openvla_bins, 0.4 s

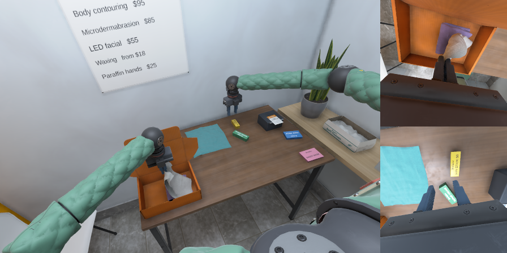R 276 -94 1185, 11 76 64, 91 -34 25, 42. L -121 204 831, 12 76 63, 95 -28 16, 3. Base. Camera 856, -12 -76 -64

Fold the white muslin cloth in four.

128 128 128 128 128 128 97 149 101 115 128 128 128 0 128 128 128
